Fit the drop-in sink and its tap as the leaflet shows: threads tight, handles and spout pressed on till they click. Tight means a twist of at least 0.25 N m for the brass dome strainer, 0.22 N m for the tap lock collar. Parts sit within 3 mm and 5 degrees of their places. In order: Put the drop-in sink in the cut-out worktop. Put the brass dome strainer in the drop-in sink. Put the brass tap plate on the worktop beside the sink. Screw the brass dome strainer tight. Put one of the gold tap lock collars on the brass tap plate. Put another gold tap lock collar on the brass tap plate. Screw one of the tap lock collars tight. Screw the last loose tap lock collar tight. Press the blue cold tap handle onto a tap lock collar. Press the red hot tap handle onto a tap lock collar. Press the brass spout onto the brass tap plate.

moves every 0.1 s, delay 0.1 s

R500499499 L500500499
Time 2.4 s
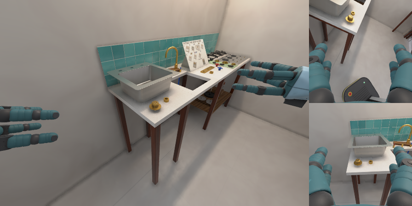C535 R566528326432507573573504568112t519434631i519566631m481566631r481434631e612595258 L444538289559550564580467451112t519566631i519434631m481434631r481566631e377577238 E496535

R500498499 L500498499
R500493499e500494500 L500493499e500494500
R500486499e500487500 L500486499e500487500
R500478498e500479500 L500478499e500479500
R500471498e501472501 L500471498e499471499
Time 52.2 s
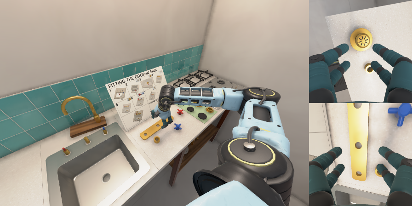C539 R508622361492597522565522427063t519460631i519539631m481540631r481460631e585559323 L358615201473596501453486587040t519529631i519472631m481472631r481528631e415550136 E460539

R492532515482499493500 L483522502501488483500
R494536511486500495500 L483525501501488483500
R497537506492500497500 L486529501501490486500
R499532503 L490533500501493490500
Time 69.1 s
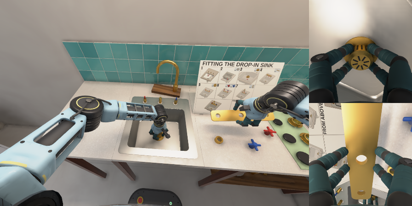C549 R600606326516592537499538407044t518472630i519532631m481532631r481471631e627554238 L507666330500600500416500445025t519521631i519479630m481478630r481521631e445573303 E504549

L498499500500498500500t499511500m500493500r500510500
L498494499500492500500t500509500i500496500m500497500r500510500
L498487499500484500500t500507500r500508500
L499478499500475500500t500500501m500501501r500501501
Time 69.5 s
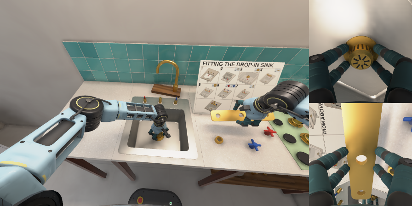C549 R600606326516592537499537407044t518472630i519532631m481532631r481471631e627554238 L506664330500600500420500440043t518532630i519472631m481472630r481531630e444573303 E504549

L499472499500467500500t500497501r500498501
L500471500501462499500r500496500
L501473503502459499500i500500501r500497500
L502479506503459498500
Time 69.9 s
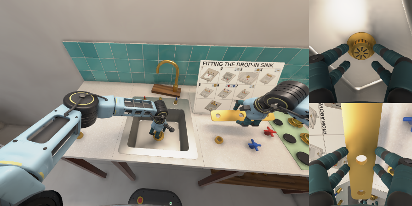C549 R600606326516592537499538407044t518472630i519532631m481532631r481471631e627554238 L507657330501600501444501417041t518529631i519472631m481472631r481529631e442570304 E504549

L504484509505458497500
L505487511506459496500
L505489511506459496500
L505490511506459496500
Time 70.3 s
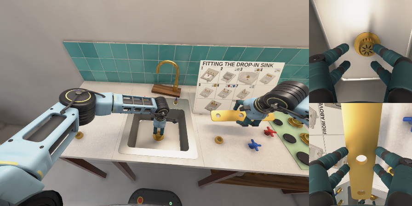C549 R600606326516592537499538407044t518472630i519532631m481532631r481471631e627554238 L508652333502600506486506401040t518529631i519472631m481472631r481528631e441567304 E504549

L505490512506459495500
L506490512506459494500e506496501
L506490512506459493500
L506490512506459493500
